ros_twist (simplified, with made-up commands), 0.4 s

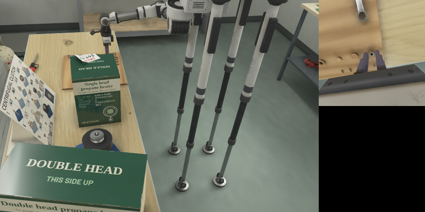R 617 -374 39, 0 0 -100, 12 -99 0, 21. Base. Camera 556 1378 1035, -14 -76 -64, -99 13 6

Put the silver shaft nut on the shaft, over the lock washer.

twist: {linear: {x: 0.000, y: 0.000, z: -0.011}, angular: {x: 0.00, y: 0.00, z: 0.00}}
gripper: {position: 0.000}
cmd_vel: {linear: {x: 0.000, y: 0.000}, angular: {z: 0.000}}
